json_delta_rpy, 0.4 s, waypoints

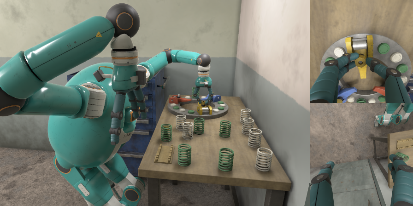R 328 -418 1069, 0 0 -100, 0 100 0, 126, tips 0 -75 146, 12 74 147, -12 74 147. L 430 372 890, 3 3 -100, -97 -24 -3, 17, tips 0 17 145, 12 -14 146, -12 -19 146. Base. Camera 544 -878 1287, -29 90 -31, 95 30 -2

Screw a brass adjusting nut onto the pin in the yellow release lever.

{"right": {"position": {"x": -0.1, "y": -0.1, "z": 0.0}}, "left": {"position": {"x": -2.0, "y": 1.4, "z": -0.2}, "rotation": {"roll": 0.2, "pitch": 0.2, "yaw": -38.1}, "grip": 0.01, "thumb": {"thumb_x": 0.0, "thumb_y": -11.9, "thumb_z": -4.0}, "index": {"index_x": 0.0, "index_y": 3.2, "index_z": -0.9}, "middle": {"middle_x": 0.0, "middle_y": 15.7, "middle_z": -5.9}}, "base": {"forward": -0.3, "left": 0.0, "turn_left": 0.0}}
